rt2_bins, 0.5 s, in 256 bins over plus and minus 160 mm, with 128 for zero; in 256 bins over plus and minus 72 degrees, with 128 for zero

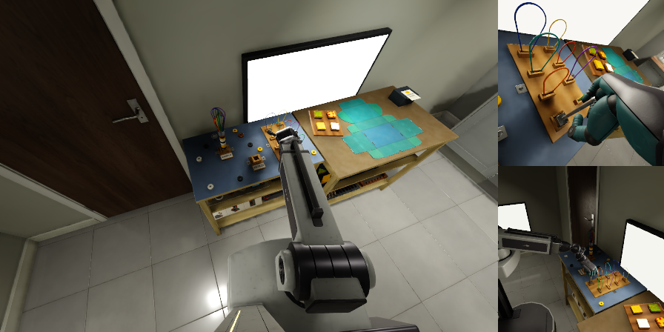R 639 -87 105, 4 4 -100, 72 -70 0, 11, tips 17 27 104, 17 68 105, 6 37 87, -8 31 78, -18 32 70. Base. Camera 24 166 892, 55 -4 -84, -8 -100 0

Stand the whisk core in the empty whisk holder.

0 129 131 127 128 128 126 246 128 132 128 129 124 127 128 128 128 128 128 128 128 128 128 128 128 128
